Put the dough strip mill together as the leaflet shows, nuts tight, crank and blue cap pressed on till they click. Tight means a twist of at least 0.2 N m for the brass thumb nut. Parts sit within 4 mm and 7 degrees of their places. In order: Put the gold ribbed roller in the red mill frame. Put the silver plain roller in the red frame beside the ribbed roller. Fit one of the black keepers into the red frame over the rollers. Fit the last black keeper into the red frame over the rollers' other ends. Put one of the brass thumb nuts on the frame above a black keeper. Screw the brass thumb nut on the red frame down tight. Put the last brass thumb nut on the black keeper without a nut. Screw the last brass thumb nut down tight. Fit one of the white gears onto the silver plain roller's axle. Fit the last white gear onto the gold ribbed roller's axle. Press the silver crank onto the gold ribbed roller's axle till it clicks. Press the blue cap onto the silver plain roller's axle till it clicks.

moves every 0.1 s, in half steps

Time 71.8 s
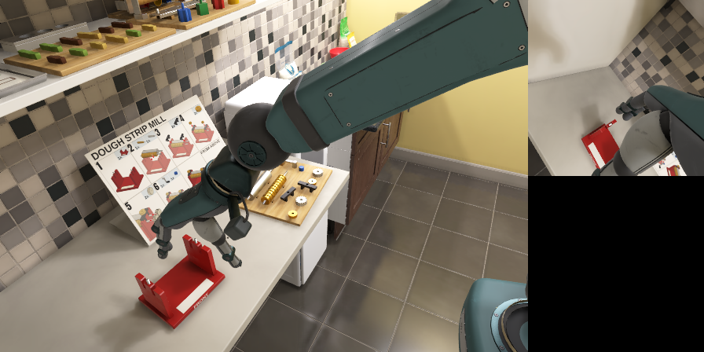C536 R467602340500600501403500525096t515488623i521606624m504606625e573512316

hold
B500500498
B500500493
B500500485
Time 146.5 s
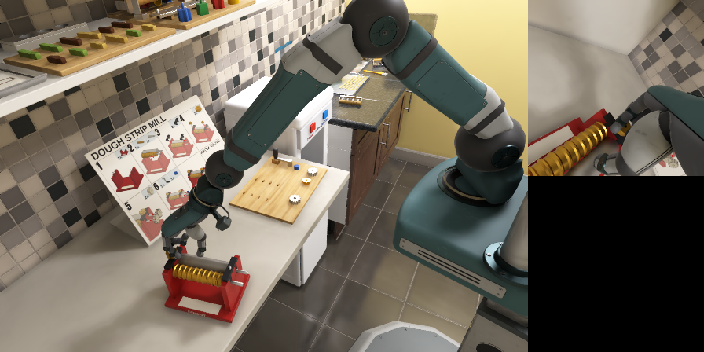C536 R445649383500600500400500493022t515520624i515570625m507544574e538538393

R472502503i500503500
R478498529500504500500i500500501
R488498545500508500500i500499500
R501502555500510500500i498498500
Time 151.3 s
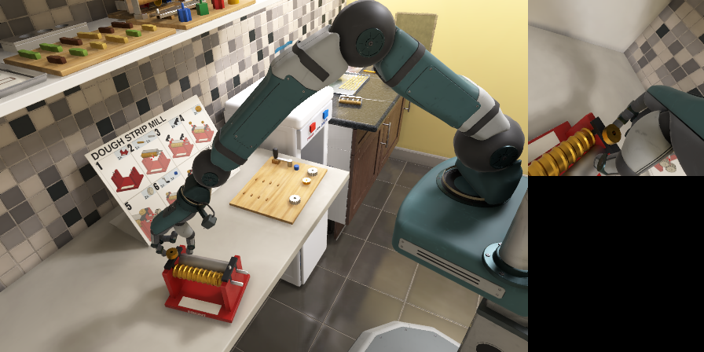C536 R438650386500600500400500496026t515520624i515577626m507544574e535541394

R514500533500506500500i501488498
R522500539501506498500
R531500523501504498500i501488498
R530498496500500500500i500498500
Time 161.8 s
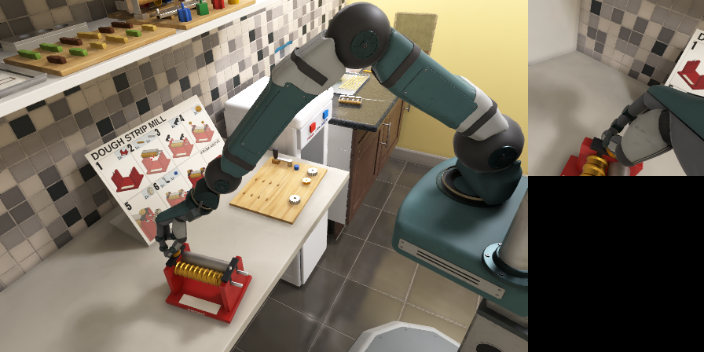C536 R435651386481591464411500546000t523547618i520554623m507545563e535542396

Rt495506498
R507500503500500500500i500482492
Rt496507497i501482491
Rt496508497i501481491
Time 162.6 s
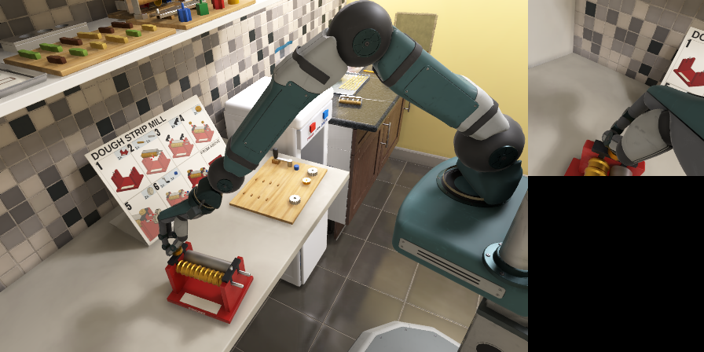C536 R435651387480591463412500548000t522547619i517553624m507545562e535542396

R504504500t495497501i501492496m500499504
Rt494483504i499510500m500497506
Rt494476505i498519501m499499509
Rt494477505i498519502m499500507
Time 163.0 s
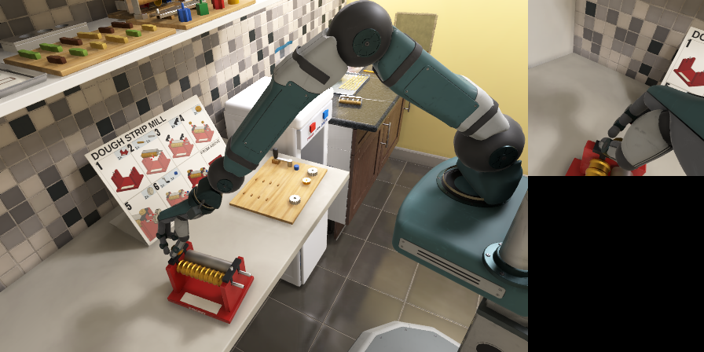C536 R436651386480591463412500548006t518533623i516565625m506543570e535542396

Rt494479503i499511501
Rt498492501m500500502
Rt500499500m500500502
hold
Rt500502500
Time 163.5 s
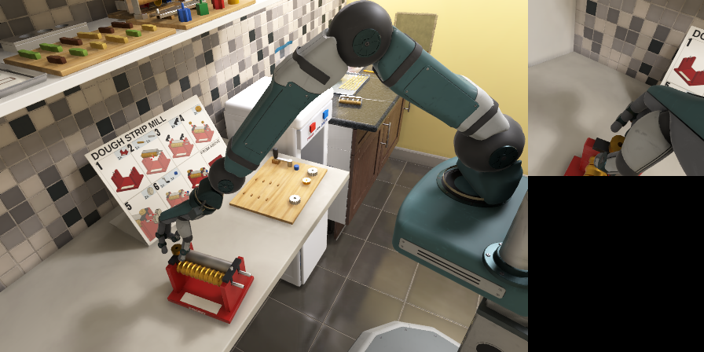C536 R436651386480591463412500547021t515521625i515571625m506543574e535542396

R500498500505494498500i500499500
R498498499517482492500t500501500
R495498498527468488500
R495498496536456488500
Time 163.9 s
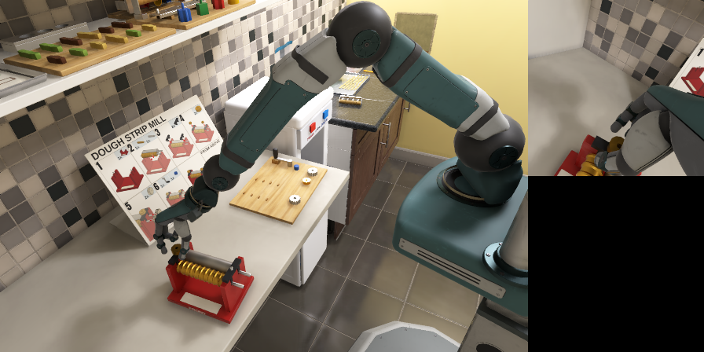C536 R436651387489595472406500535020t515522625i515571625m506543574e534542396

R496496494542448490500
R497496492543442493500
R498498490543440497500
R500500491542440504500
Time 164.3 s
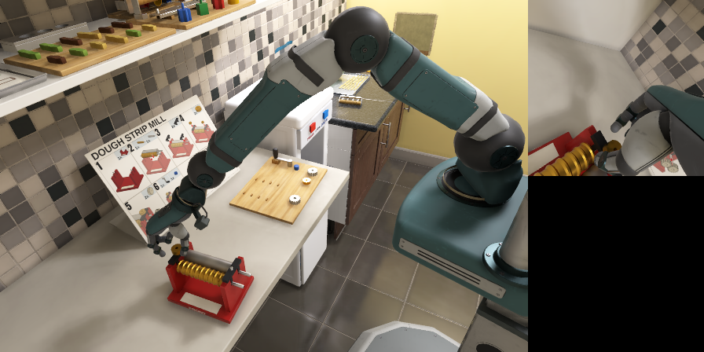C536 R435651386500600498400500499020t515522625i515571625m506543574e533544394

R501500492542440508500
R503500493542444515500
R503500493538450517500t496502499
R504502495532458517500t494503499
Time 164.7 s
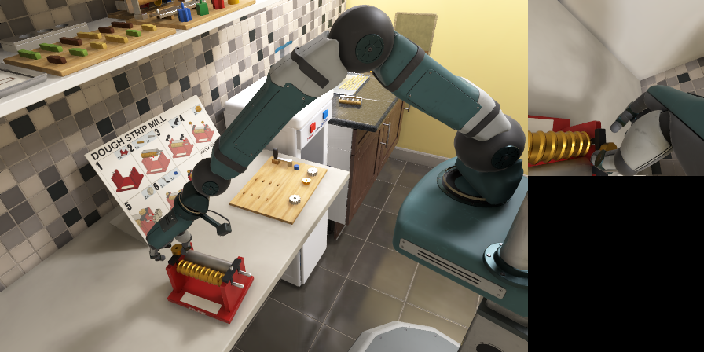C536 R436651385484594529412500453021t520521625i515571625m506543574e534542392

R503502497525470513500t493503499
R500500500512484508500t491503499
R495500502503496503500t489503499
Rt488503499
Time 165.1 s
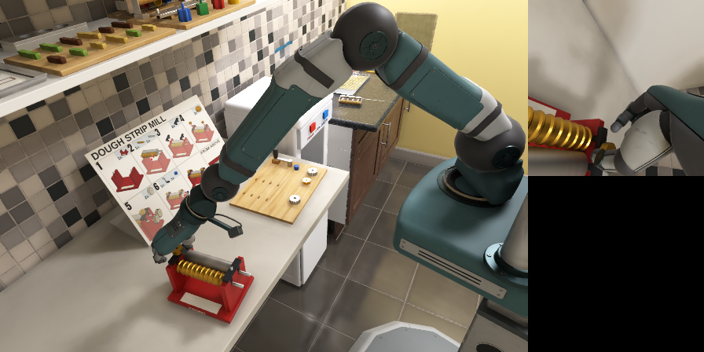C536 R436651385474589537419501441020t521522624i515571625m506543574e535542391

Rt487503499
R497500507t486503499
R502500519499502502500t485503499
R504498524499504502500t483502499
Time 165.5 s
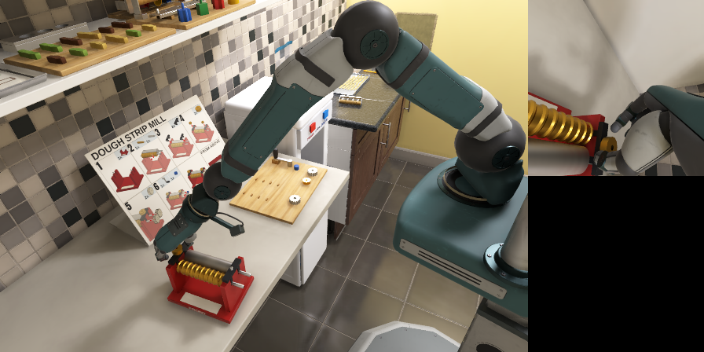C536 R437651388474589537418500443019t512523624i515571625m506543574e536541392

Rt487503499
R502500501t500501500
R502500496t508498501
R501500498t510498501
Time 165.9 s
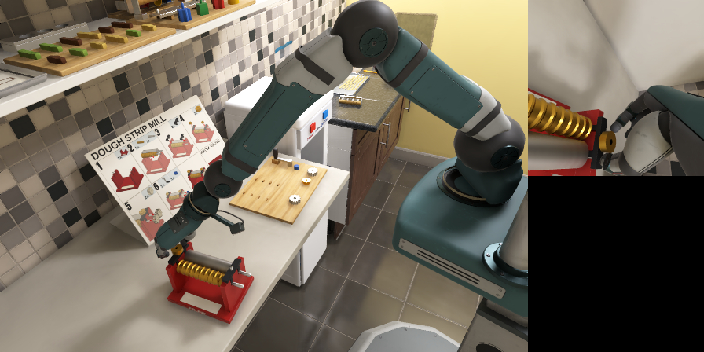C536 R437651388474589537418500443018t508525624i515571625m506543574e536541393

hold
Rt503504500i500497500
Rt501505500i500496500
Rt501502500i500496500
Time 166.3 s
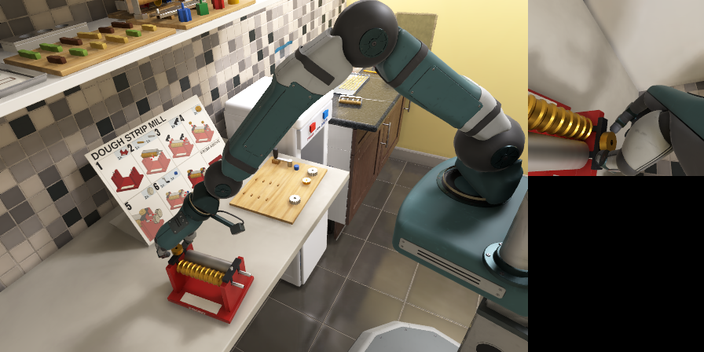C536 R437651388474589537418500443016t515525624i516569625m506543574e536541393

Rt500499500i499496500
Ri499496500
Ri500495500
R501500503i500495500
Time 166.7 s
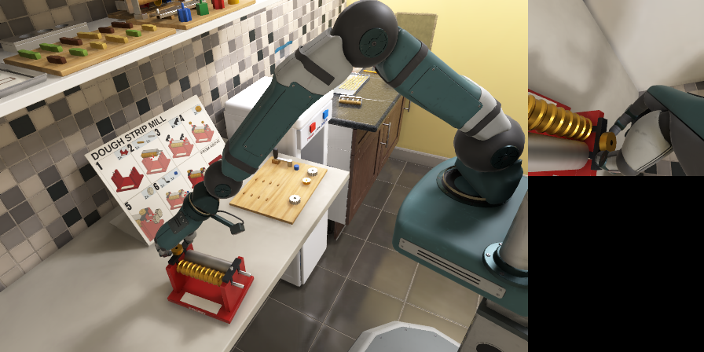C536 R437651388474589537418500443015t515524624i515564625m506543574e536541393

Ri500495500
Rt501504499i501497499
Rt501513497i502489496m500500497
Rt502519495i503482493
R499498502492510494500m500500497
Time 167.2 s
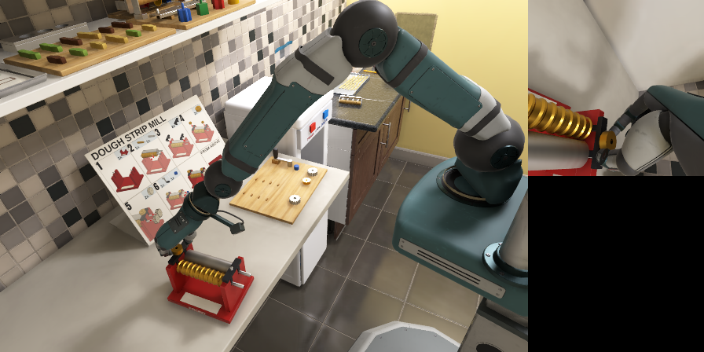C536 R437651388475590536417500444011t515527624i515562625m506544572e536541393

R497496503481522489500t501511498i502488496m500500497
R496496505475530487500t501509498i502489497m500500497
R497496507471536487500t501510498m500500497
R497498507470538489500t502511497i501488496m500500497
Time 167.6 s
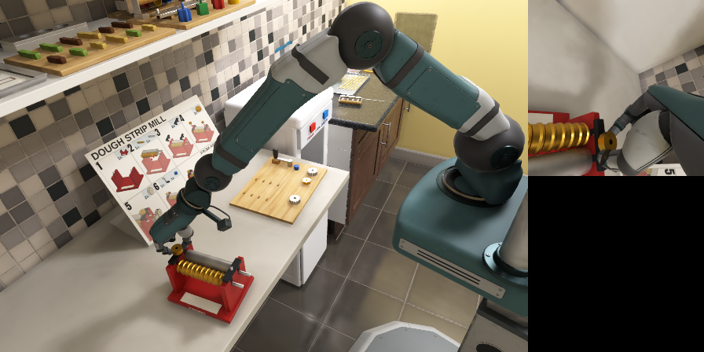C536 R437651389491597522406500466011t513526624i516561625m506544569e535542394

R499498508471540491500t504514496i502486495m500500497
R500498509472540494500t505517495i502484494m500500497
R500498511472540494500t507520494i503482493m500500497
R501500512470540498500t508522494i503479492m500500497
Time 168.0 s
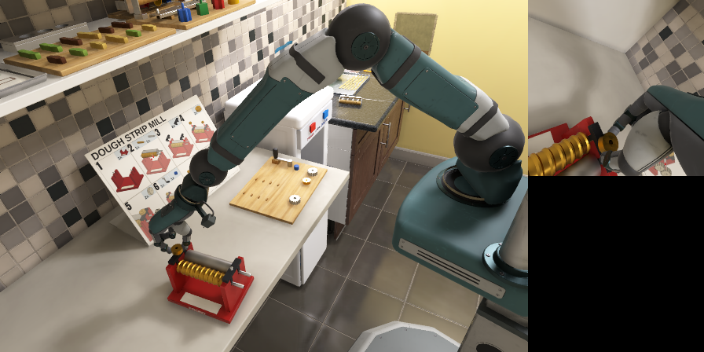C536 R437651389500600502400500495010t510527623i517560625m506544565e534543395

R504500511471542500500t510524492i504477490m500501498
R504500511471540502500m500501498
R506502511472540505500t514524492
R508502510473538505500i504478491
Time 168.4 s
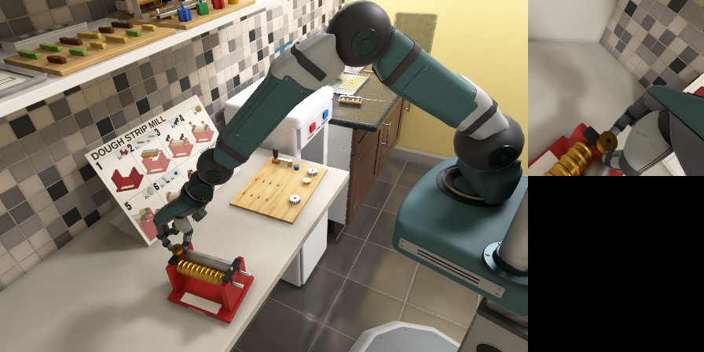C536 R437651390495598481403500525008t510529623i516560625m506545563e535542397

R505502502475532506500
R503500497484520506500
R502500496
Rt514521493
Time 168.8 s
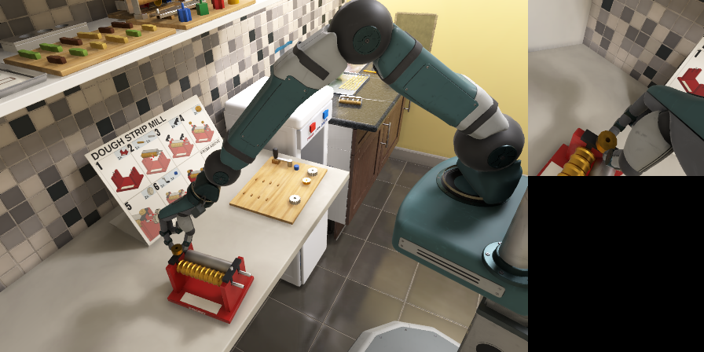C536 R437651390489596473407500536007t509530622i516561625m506545562e535541397

hold
Rt513518495i503480492
Rt506507499i501492498
Rt500499500i500501500
Rt500497500i500503500
Rt501495500i500504500
